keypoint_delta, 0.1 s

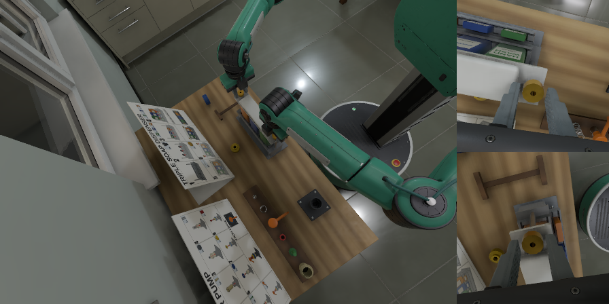R -84 765 494, 0 100 0, 87 0 50, 31. L 35 764 309, 1 100 0, 58 -1 -81, 31. Camera 958, -16 94 31, 99 17 0

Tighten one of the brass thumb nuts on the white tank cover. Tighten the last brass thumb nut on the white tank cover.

R499500501518500482484500517 L501501500515499519484499482
